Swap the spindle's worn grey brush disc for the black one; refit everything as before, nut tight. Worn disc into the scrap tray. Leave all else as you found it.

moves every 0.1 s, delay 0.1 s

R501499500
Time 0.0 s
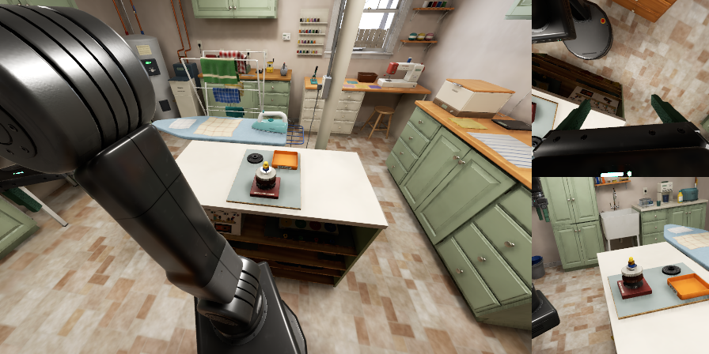C542 R374587323500600500406500465110e458511288

R504500502500501500500
R509501506500503500494
R519502513500506500500
R530503521500510500494
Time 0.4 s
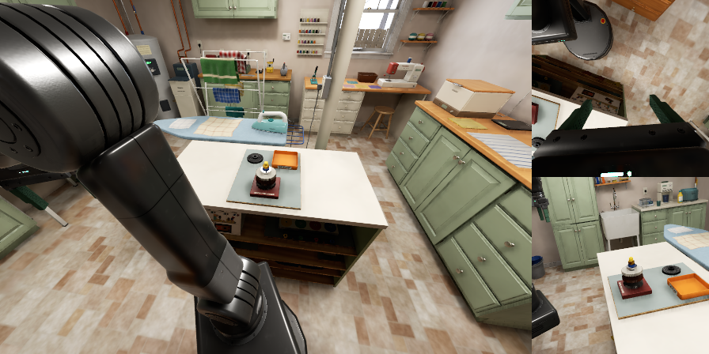C542 R376587324500600500405500468104e459510288

R539504527500513500500
R544504531500515500494
R545505532500515500500
R545506532500515500494
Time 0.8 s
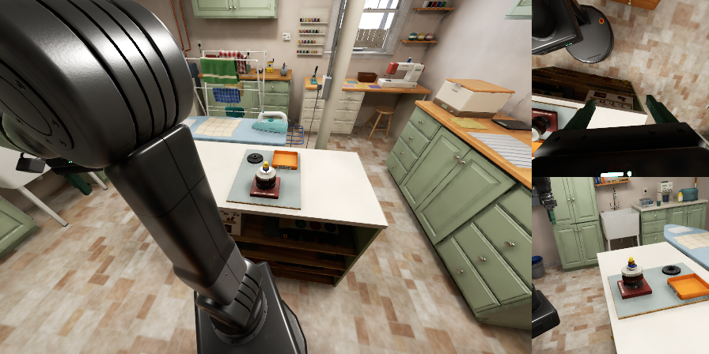C542 R393589337500600500401500488092e468509288

R545506532500515500500
R545505533501516500495
R545505533501516499500
R546505533500515499494
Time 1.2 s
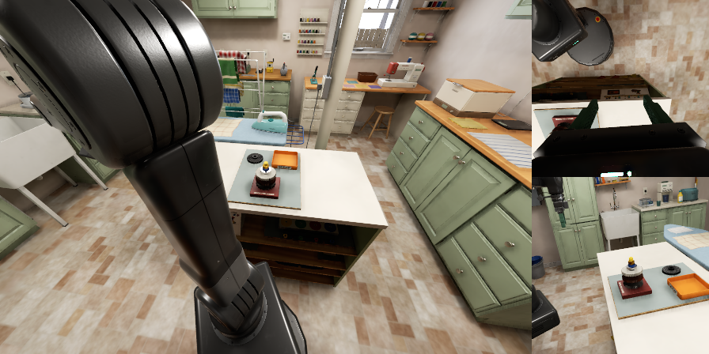C542 R412592351499600500401499511081e474509287

R545506533500515499500
R545506533501516499494
R545505533501516499500
R545505533500515500494
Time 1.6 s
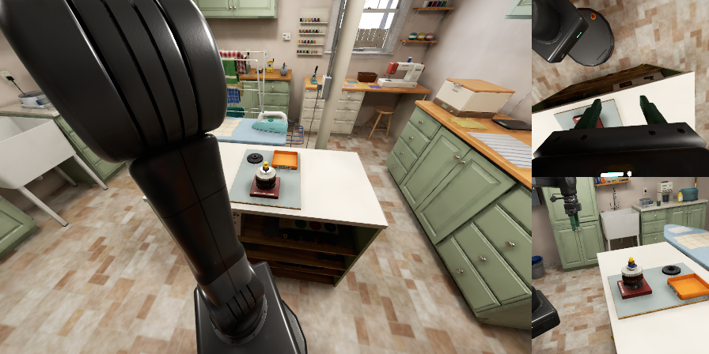C542 R432594365500600500406500534069e475509287

R545506533500515500500
R545506533501516499495
R545505533501516499500
R545505533500515499494
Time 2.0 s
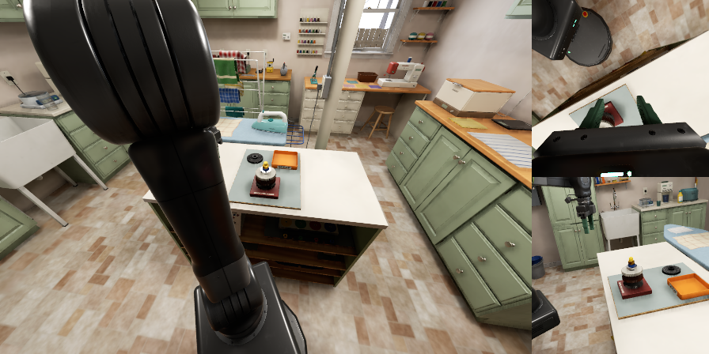C542 R451597379499600500417500555058e474509293

R545506533500515499500
R545506533501516499494
R545506533501516499500
R545505533500515499495
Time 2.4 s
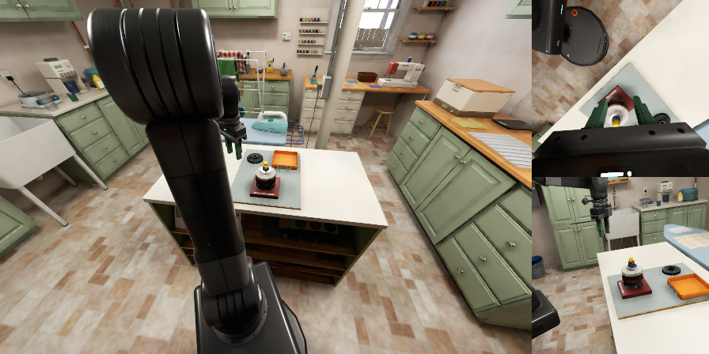C542 R471599393499600500432500573046e474511304

R543505532500515500500
R541505530500514500496
R533505523501513499500
R523506516501512499500
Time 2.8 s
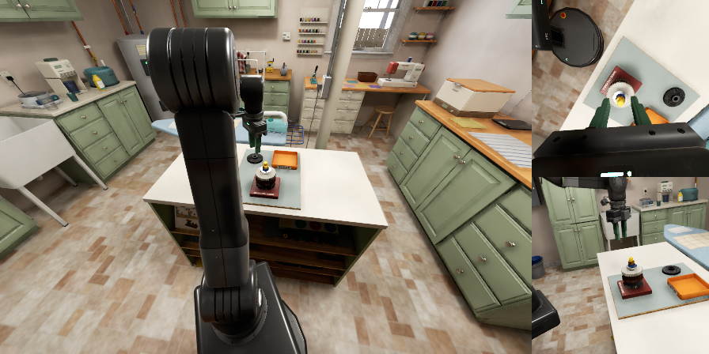C542 R489602407499600499450500586037e477514318

R516510511501508499500
R514518510
R510519507500501500500
R505515502
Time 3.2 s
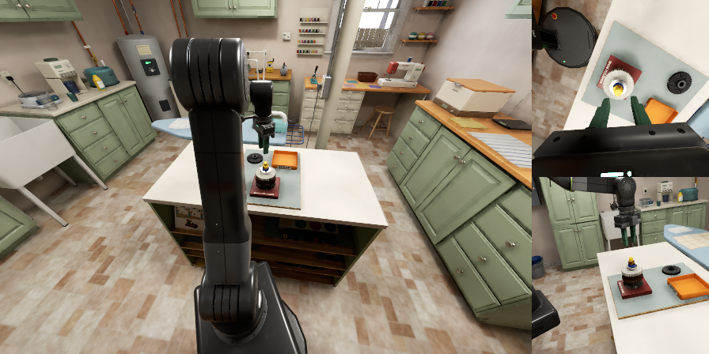C542 R497608412500600500458500591037e479517326

R501508499
R499504498
hold
R500500499
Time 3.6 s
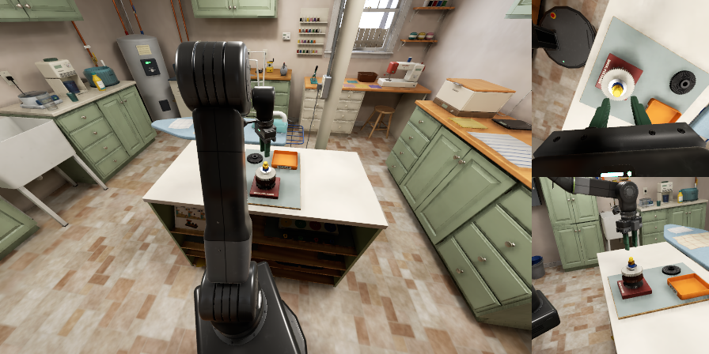C542 R497612413500600500459500591037e480519328

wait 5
R499498498
R499498497
hold
hold
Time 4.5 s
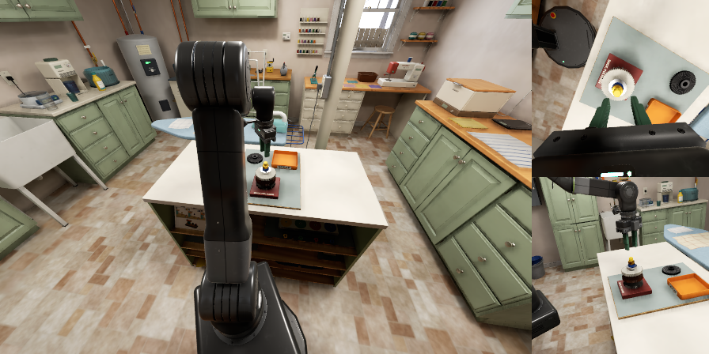C542 R497611412500600500459500591037e480518328

R500500499
R500504498
R501509497
R501516495
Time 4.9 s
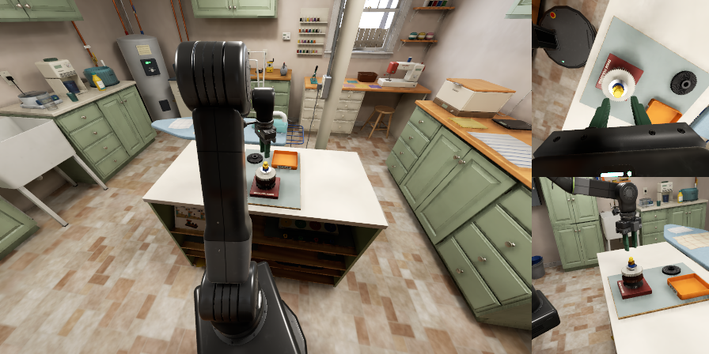C542 R497613412500600500459500591037e480518328

R502521494
R501521495
R501518497
R500512499
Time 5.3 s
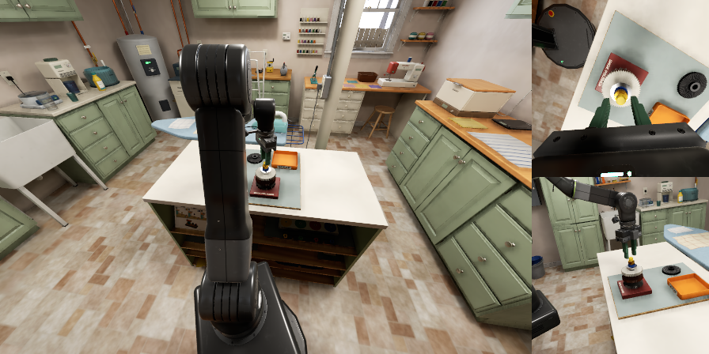C542 R498622410500600500459500591037e480519330

R500507499
R499503499
R499501498
hold
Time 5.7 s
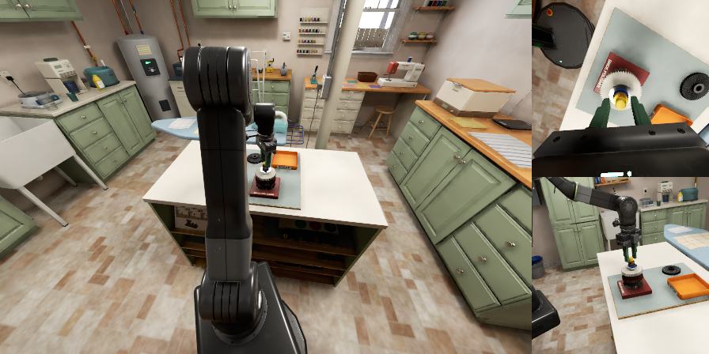C542 R498625410500600500459500591037e480520332

R500499499
R500499499
hold
R500499499500500500463
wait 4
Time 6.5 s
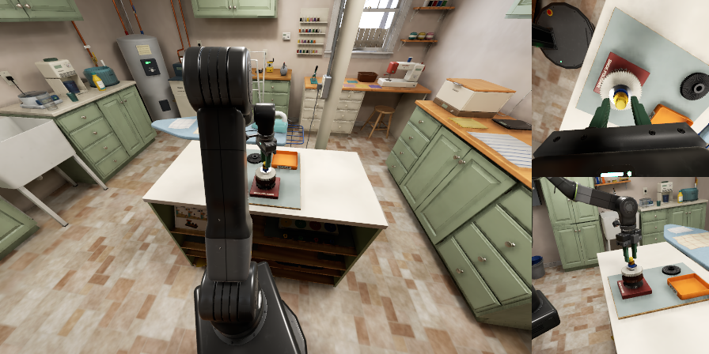C542 R498625411500600500459500591037e480520332

hold
hold
R500494498
R500488498
R500480498
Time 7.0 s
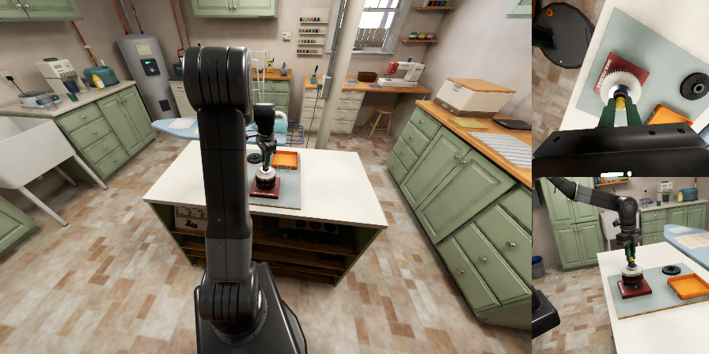C542 R498625410500600499459500591018e480520332

R499480498
R501479500500501500500
R504477501500502500500
R511483504500504500500
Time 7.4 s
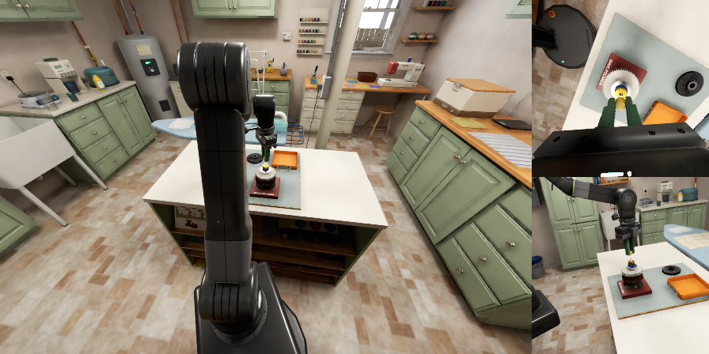C542 R499616411500600500459500591018e480519329

R519492508500505499500
R529503513500506499500
R537511516501507500500
R539522516501508500500
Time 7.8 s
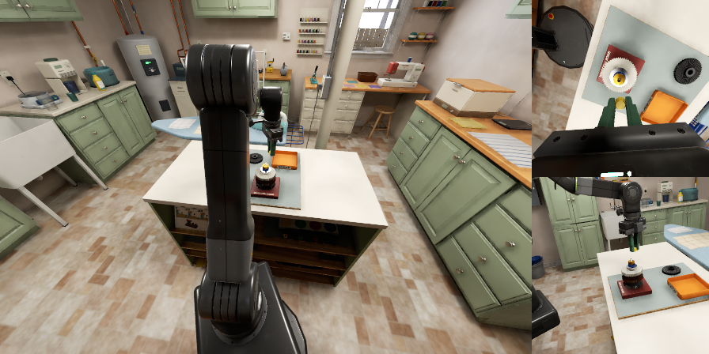C542 R507612414500600499466501594018e483520332

R535531515500509500500
R527539512500510500500
R521545509501511499500
R514548505501510499500
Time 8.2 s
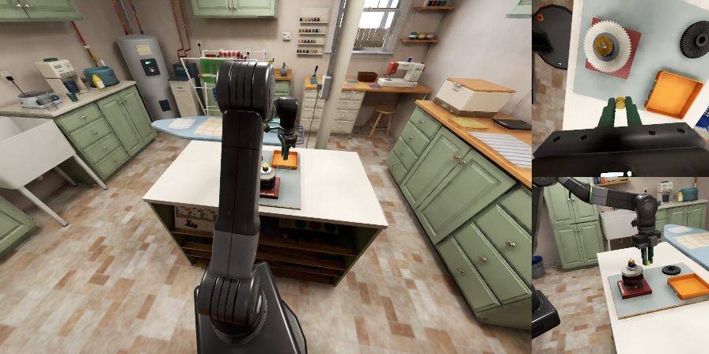C542 R522626421499600499479501598018e490528343

R509549503501509500500
R505550502500509500500
R503548500500508500500
R501540500501505499500
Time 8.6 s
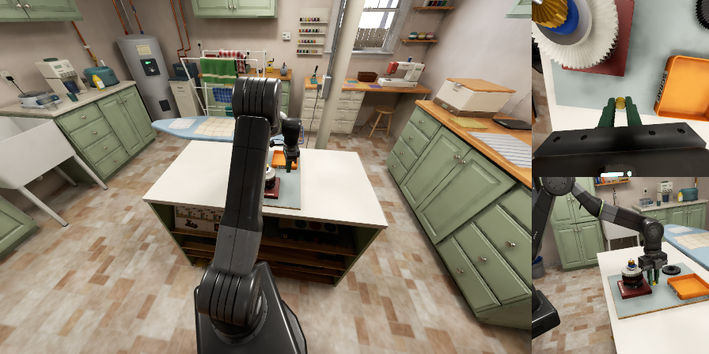C542 R527648424500600500494500600018e494537354

R500529499501503499500
R499519498500501500500
R500511499
R500505499
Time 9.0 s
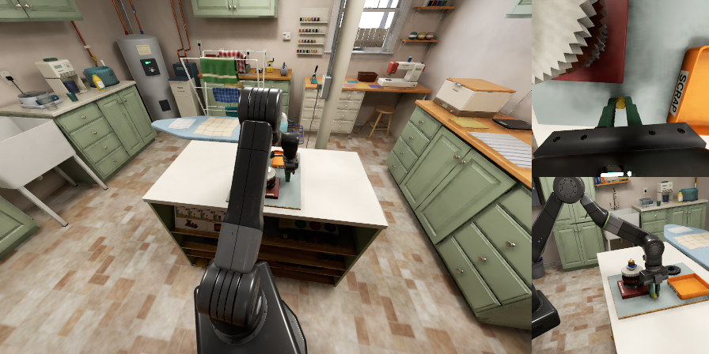C542 R527662424500600500499500600018e496543360

R499501499500500500519
hold
hold
hold
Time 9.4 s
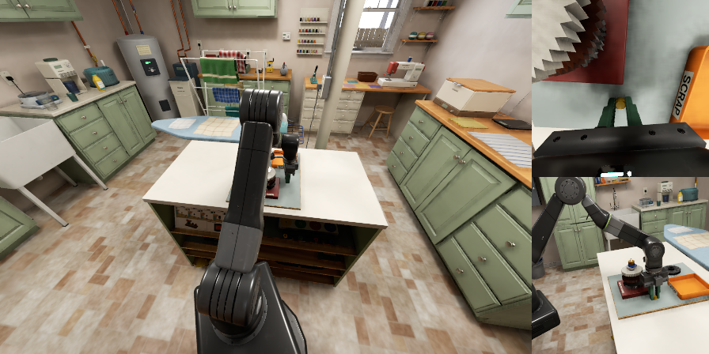C542 R527663424500600500499500600018e496544361

hold
hold
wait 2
R500493499
R500486499
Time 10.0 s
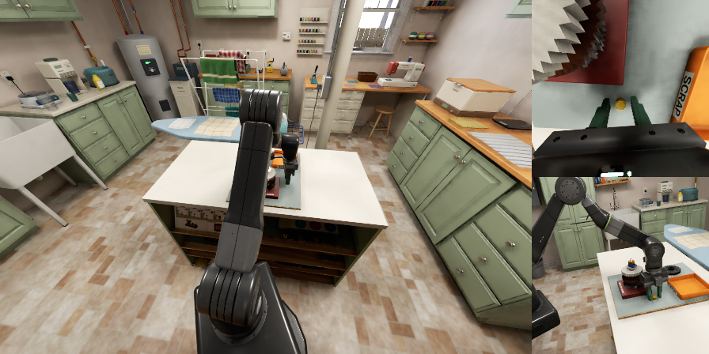C542 R527664424500600500499500600037e496544361

R499474499501502500500
R498464498500505500503
R496456497500508500500
R494451496500510500500
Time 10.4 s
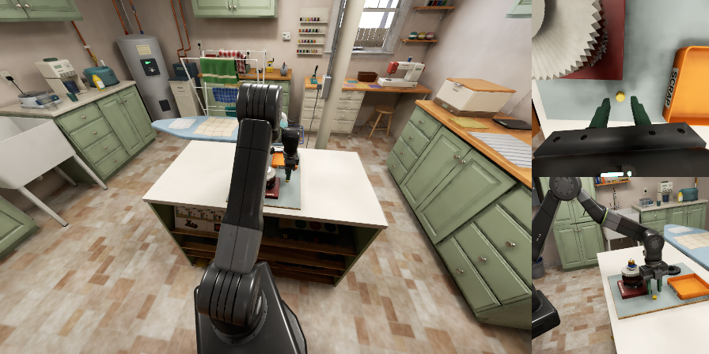C542 R527653424500600500503500600037e495539356

R489450494500510500500
R485452492500511500500
R479455489500512500500
R473459486500511500503
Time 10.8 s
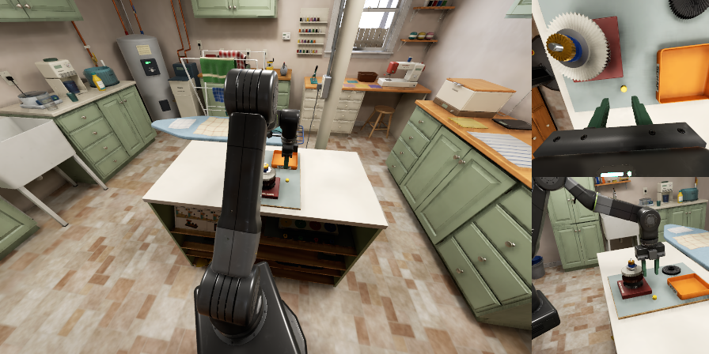C542 R523632422500600500518500598040e491530346

R465468483500510500500
R461478481499510500500
R464487483500509500500
R470496485500507500500
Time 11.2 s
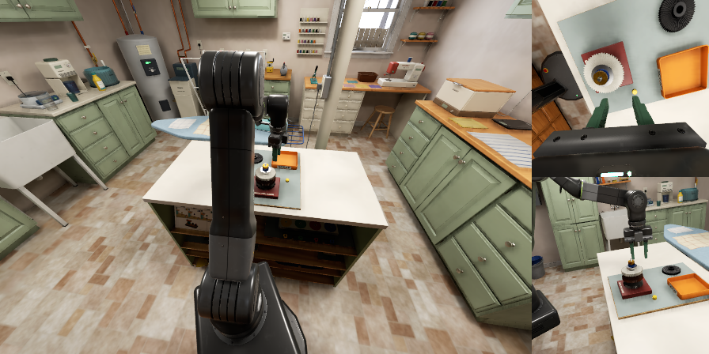C542 R509618415500600500534500594043e484522334

R478506489500505500500
R486515493500504501500
R494521496500503501500
R498523498
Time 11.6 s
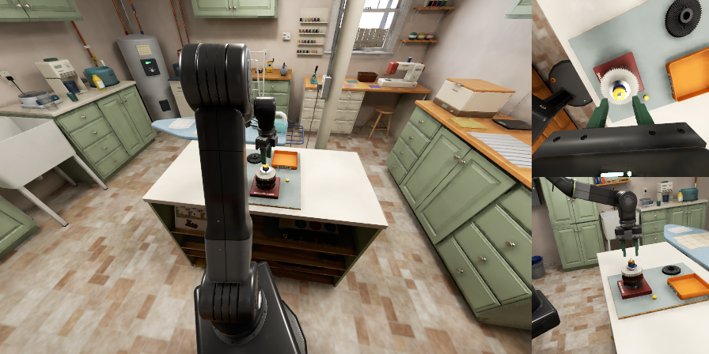C542 R499621411500600500542500591043e480519330

R499518499
R500510499500500500500
R500504498
R500502498
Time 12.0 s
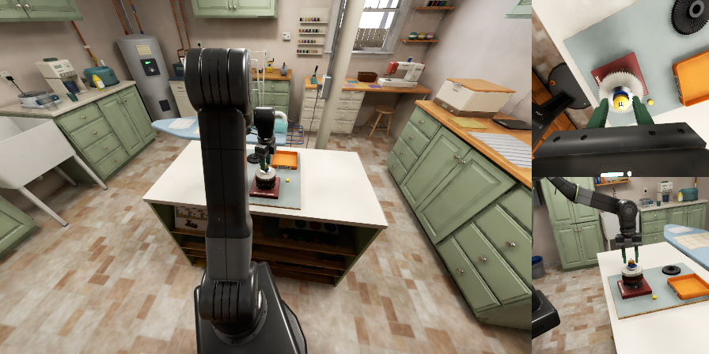C542 R498628410500600500543500590043e480521333

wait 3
R500499499500500500460
R500499499500500500460
R499499499500500500460
hold
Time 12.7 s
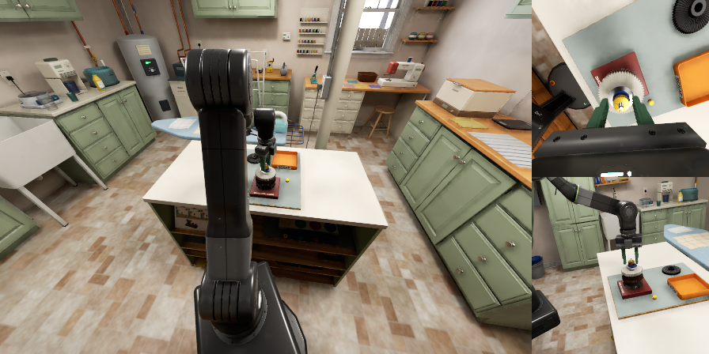C542 R498629410500600500543500590043e480521334

R500499499500500500466
hold
R499499497500488500500
R499499497500466500500
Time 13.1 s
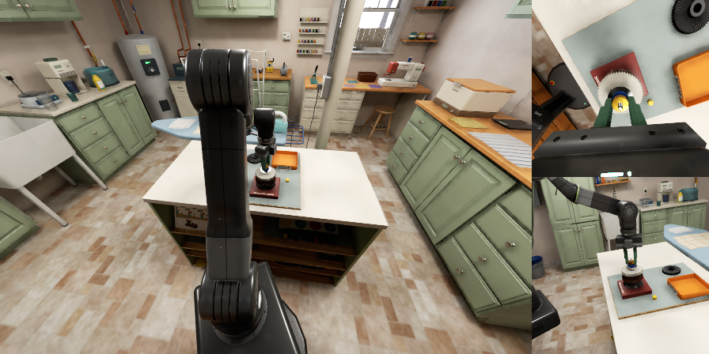C542 R498629411500600500543500590027e480521334

R499499497500451500500
R499499497500446500500
R499499497500445500500
R499499497500445500500
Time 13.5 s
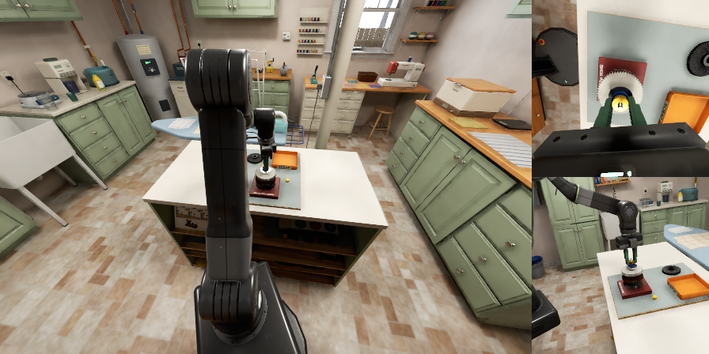C542 R498629410500600500482500598027e480521334

R499499497500445500500
R499499497500445500500
R499499497500445500500
R499499497500445500500
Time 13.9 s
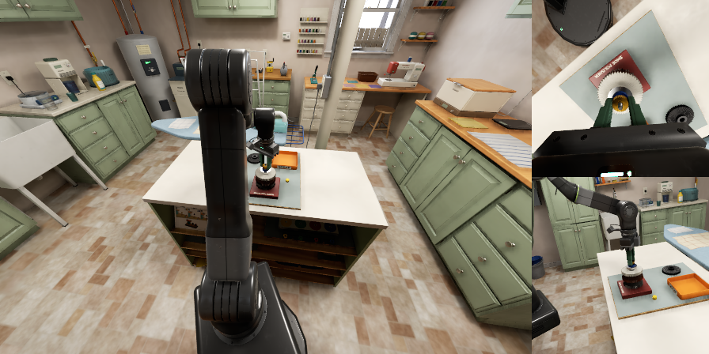C542 R498629411500600500416500554027e480521334

R499499497500445500500
R499499497500445500500
R499499497500445500500
R500499497499445500500
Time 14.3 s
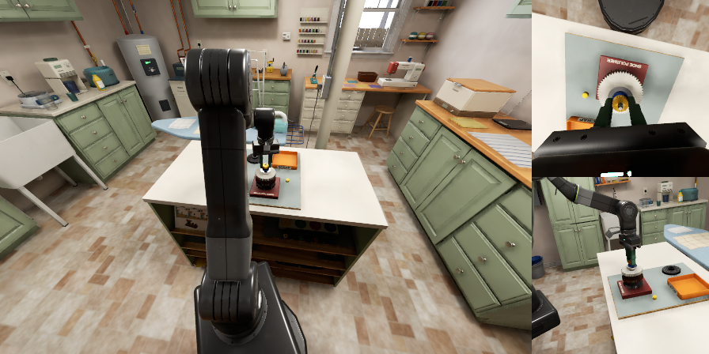C542 R498629411500600501403500475027e480521333

R500499497499445500500
R500499497500445500500
R500499497500445500500
R500499497500445500500
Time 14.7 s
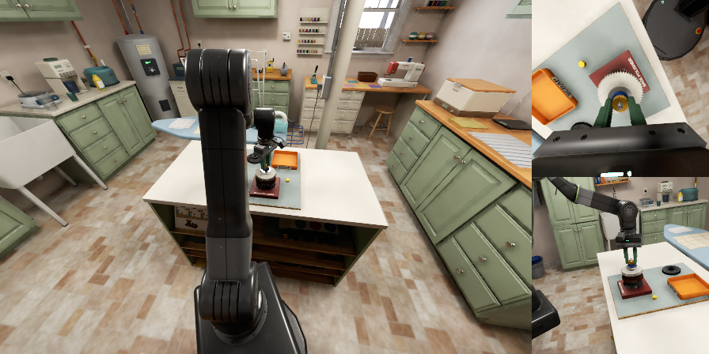C542 R498629411500600500452500412027e480521334

R500499497500445500500
R500499497500445500500
R500499497500445500500
R500499497500445500500
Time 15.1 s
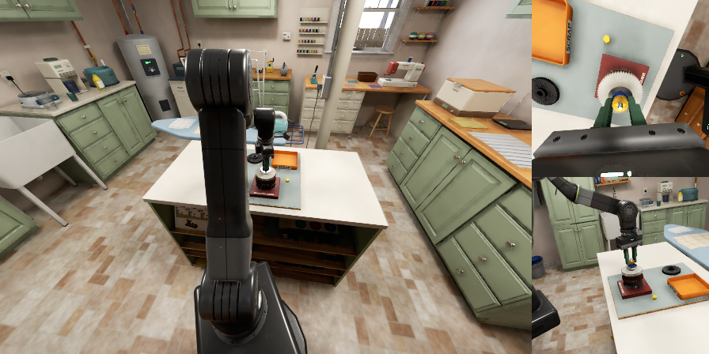C542 R498629410500600500531500405027e480521334

R500499497500445500500
R500499498500445500500
R500499498500457500500
R500499498500479500500
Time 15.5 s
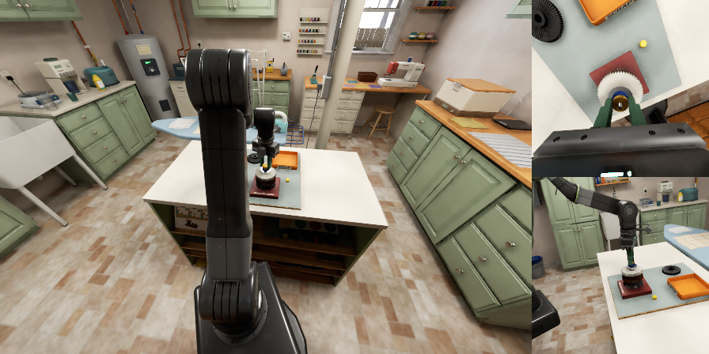C542 R498629410500600500591500458027e480521334

hold
hold
R500499498500500500512
hold
hold
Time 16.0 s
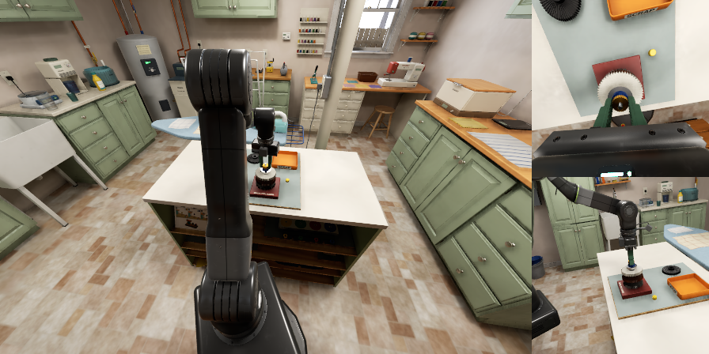C542 R498629410500600500597500475027e480521334

hold
R499500499501503500500
R499500499501523500500
R500499498500544500500
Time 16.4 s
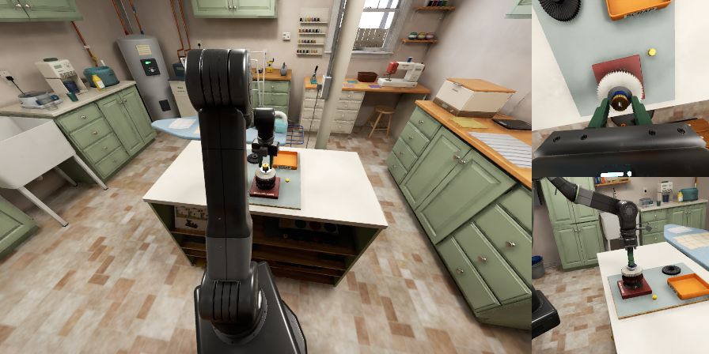C542 R498629410500600500596500474039e480521334

R500499499500553500500
R500499499500555500500
R499499499500555500500
R499499499500555500500
